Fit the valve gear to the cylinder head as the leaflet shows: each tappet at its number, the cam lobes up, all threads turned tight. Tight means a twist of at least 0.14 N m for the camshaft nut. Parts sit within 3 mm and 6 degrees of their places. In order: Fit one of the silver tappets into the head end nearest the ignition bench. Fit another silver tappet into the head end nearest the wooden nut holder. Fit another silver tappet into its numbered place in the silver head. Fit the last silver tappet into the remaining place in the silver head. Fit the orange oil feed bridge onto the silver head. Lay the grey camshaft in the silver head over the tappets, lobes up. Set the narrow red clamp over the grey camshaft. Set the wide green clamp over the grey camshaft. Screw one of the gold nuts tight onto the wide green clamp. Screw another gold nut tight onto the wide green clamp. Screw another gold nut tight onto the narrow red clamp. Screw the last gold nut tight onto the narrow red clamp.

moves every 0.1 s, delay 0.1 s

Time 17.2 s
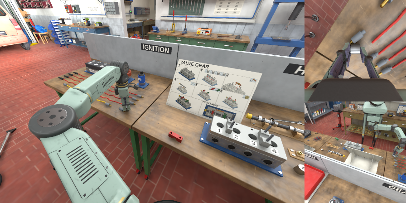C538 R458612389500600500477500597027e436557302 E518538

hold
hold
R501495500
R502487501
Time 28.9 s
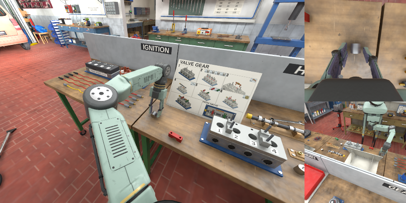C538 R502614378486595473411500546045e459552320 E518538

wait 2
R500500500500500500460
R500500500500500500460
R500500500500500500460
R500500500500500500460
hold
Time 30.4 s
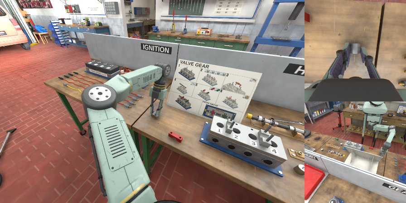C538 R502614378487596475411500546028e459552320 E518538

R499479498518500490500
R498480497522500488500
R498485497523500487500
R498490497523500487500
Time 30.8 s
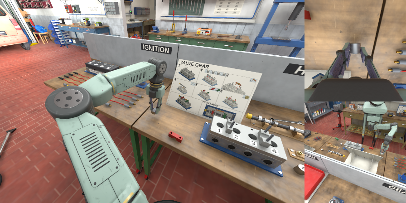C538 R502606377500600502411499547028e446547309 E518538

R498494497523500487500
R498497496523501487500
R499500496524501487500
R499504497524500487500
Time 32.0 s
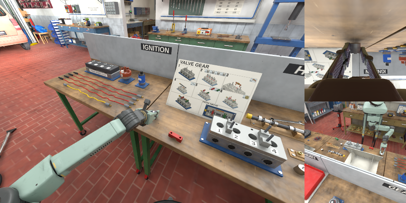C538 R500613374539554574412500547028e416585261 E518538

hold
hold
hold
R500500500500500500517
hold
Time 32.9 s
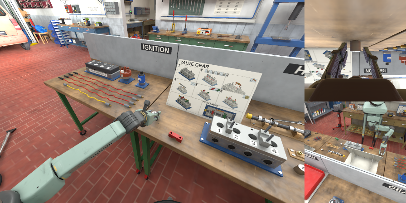C538 R500613374540553575412500547046e416588260 E518538

R500498500498500501500e499488503
R500494500494500503500
R500489501488500508500
R500485502481502513500
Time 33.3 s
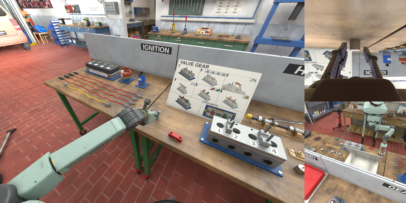C538 R500612374538558572412500547046e416583262 E518538

R500485502477504517500
R501487501476507519500
R502491501476509519500
R502492501476510518500
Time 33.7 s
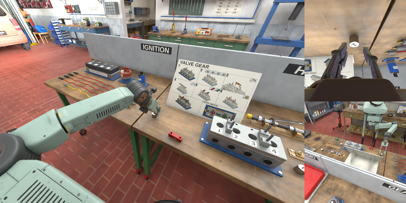C538 R500606374524586546416495554046e422557278 E518538

R501493501476510517500
R501493501477509516500e536486545
R501493501481508512500e529502539
R500496500486506508500e521507528
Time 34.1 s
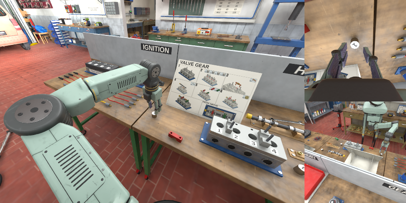C538 R501603375507599512426497567046e436546297 E518538

R499498500491503505500e515503518
R500500500496501503500
R500500500498501502500
hold
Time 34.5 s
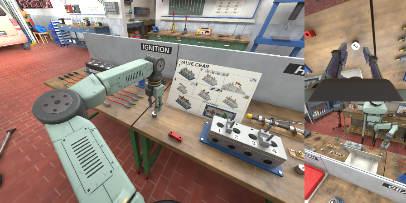C538 R501602375501600500429500571046e443547305 E518538

hold
hold
R501510502
R501520503500499500500
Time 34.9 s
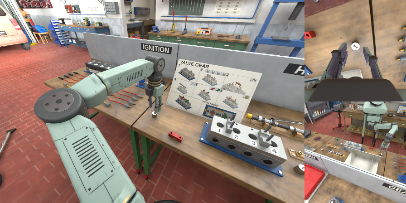C538 R501602375500600500430500571046e443547306 E518538

R501522502
R500517500
R500510500
R500506500
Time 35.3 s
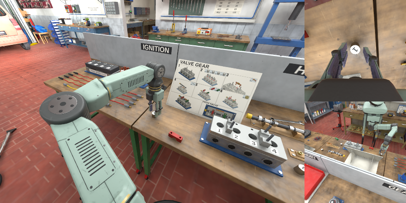C538 R501611375500600500429500570046e443551307 E518538

R500503500
hold
hold
R500500500500500500460
R500500500500500500460
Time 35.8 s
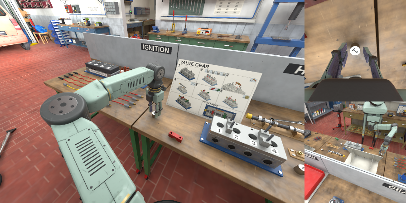C538 R501611375500600500429500570045e443551307 E518538

R500500500500500500460
R500500500500500500460
hold
hold
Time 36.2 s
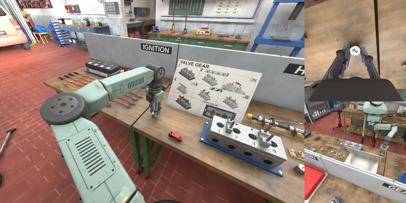C538 R501611375500600500429500570029e443551307 E518538

hold
hold
hold
hold
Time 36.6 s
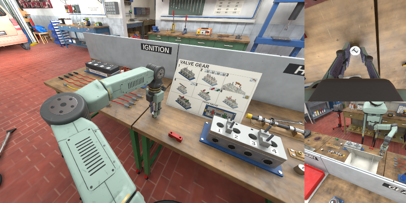C538 R501611375500600500429500570028e443551307 E518538

R500498500
R501489500
R505479498500503500500
R520472490500512500500
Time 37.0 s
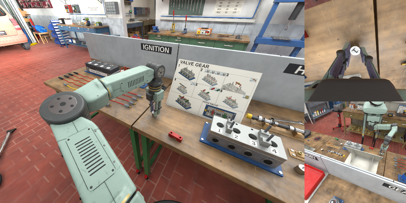C538 R502608375500600500429500571028e443550307 E518538

R537472483500522500500
R548475478500529500500
R553479475500531500500
R554481474500532500500
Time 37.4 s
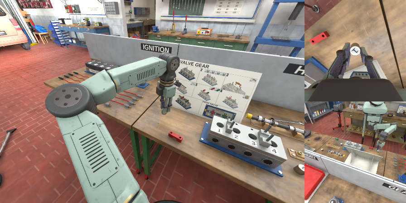C538 R517597368500600500457500590028e448545309 E518538

R553481475500532500500
R554480475499532499500
R553481476499531499500
R554480475499532500500
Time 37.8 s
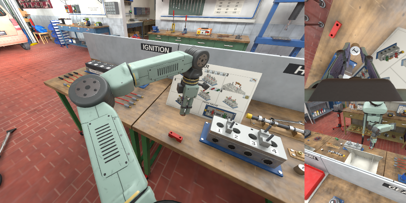C538 R540589357500600500502500600028e459542316 E518538

R554481475500532500500
R553481475500532500500
R553482475500531499500
R548490477500528499500
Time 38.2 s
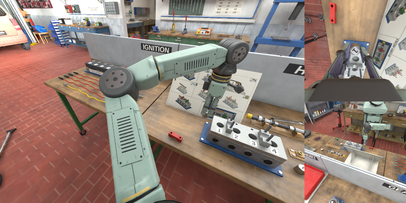C538 R565580346500600500552500586028e480540325 E518538

R541500481500524499500
R525512489500515500500
R509519496500506500500
R501516499
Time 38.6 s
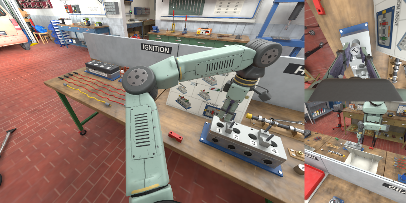C538 R577584340499600500571500571028e490542328 E518538

R499508500
hold
R500501500
hold
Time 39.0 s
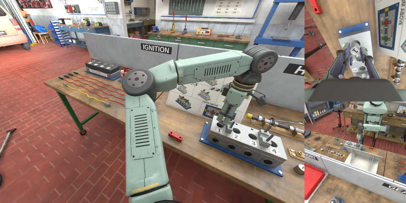C538 R577586340500600500570500571028e489543328 E518538

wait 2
R500506502
R500512503500499500500
R500516503
R500515501
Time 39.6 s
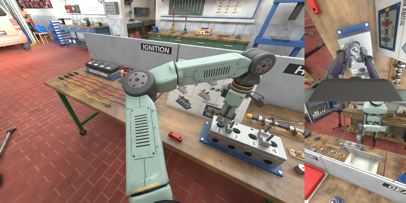C538 R577590341500600500570500572028e489545329 E518538

R499513500
R500511500
R500506500
hold
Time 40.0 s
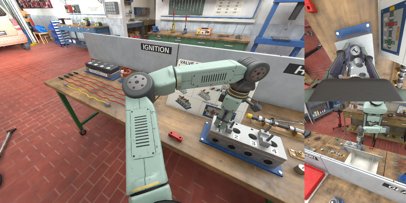C538 R577594341500600500570500572028e488547330 E518538

hold
R500501500500500500511
hold
hold
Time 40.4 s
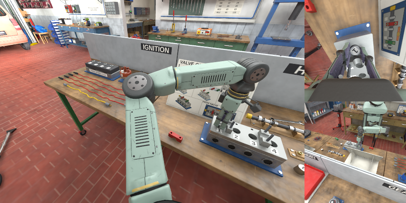C538 R577595341500600500570500572034e488547330 E518538

hold
hold
hold
R500495500
R500486500
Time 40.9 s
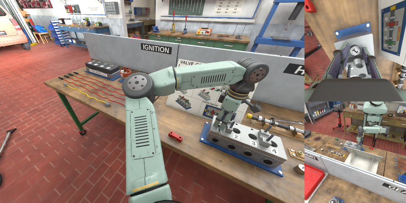C538 R577595341500600500570500572039e488547330 E518538

R498472499
R494457497500498500500
R488452495500496500500
R481455491500494500500
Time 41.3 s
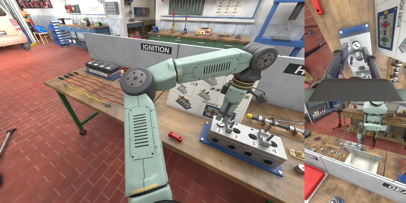C538 R575581340500600500568500573039e488542328 E518538

R481468491500494500500
R484480493500495500500
R491491496499497501500
R496497498499498501500
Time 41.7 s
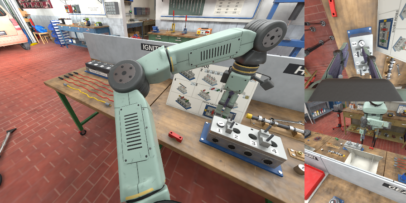C538 R568569337500600501563499578039e483535324 E518538

hold
hold
hold
B500497499
B500493498
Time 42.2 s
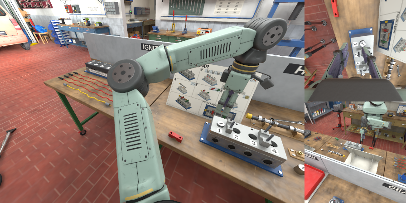C538 R568569337500600500562500579039e483535323 E518538

R501500500 B500489496
B500484495
B501479493
B501475492
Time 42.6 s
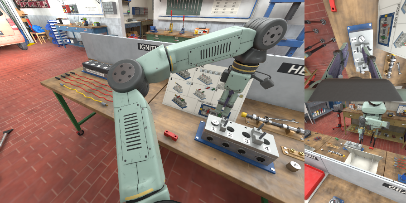C538 R568568337500600500562500579039e482535323 E518538

B501472490
B501468489
B501464487
B501462487
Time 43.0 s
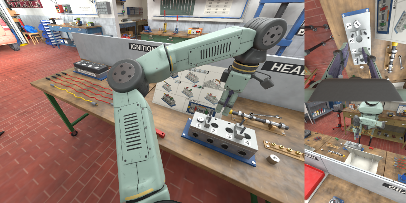C538 R568568337500600500562500579039e481535324 E518538

B500459486
B500458486
B501457485
B501456485
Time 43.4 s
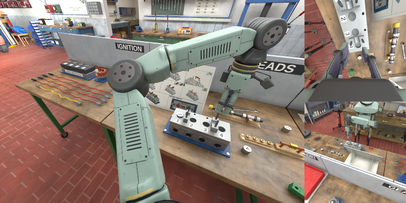C538 R568569337500600500562500579039e480535324 E518538

B501456485
B501455485
B501456485
B501457485
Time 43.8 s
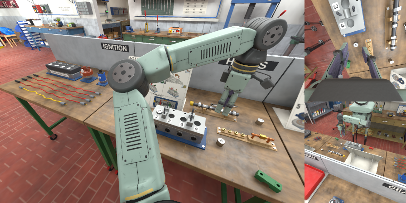C538 R568569337500600500562500579039e480535324 E518538

B501459485
B501461486
B501463488
B501466489
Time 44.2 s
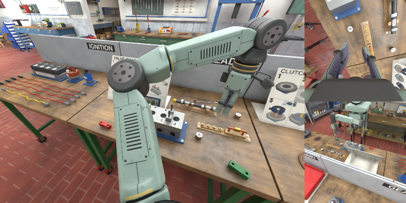C538 R568569337500600500562500579039e480535324 E518538

B501470490
B500474491
B500478492
B500482494
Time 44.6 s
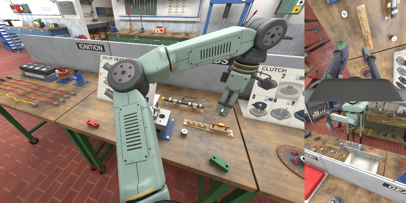C538 R568569337500600500562500579039e481535323 E518538

B501487495
B501492497
hold
hold
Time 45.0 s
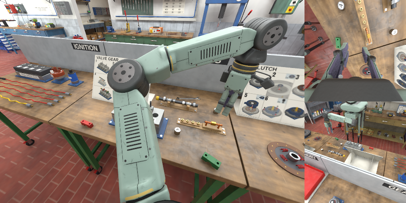C538 R568569337500600500562500579039e483535323 E518538

hold
hold
hold
R491507502500498500500
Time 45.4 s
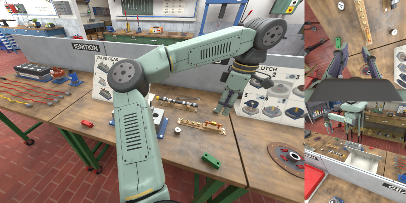C538 R568569337500600500562500579039e483535323 E518538

R480515505500494500500
R465526508500490500500
R455533510500488500500
R449537511500487500500
